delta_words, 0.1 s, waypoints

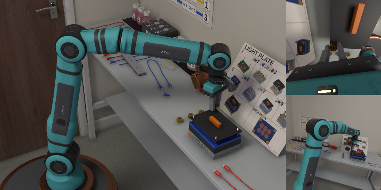R 268 995 1390, 0 100 0, -71 0 -70, 24. Base. Camera 1110, -1 56 83, 100 2 0

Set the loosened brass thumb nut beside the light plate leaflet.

R right 0 ccw 27 close 23 B500499500
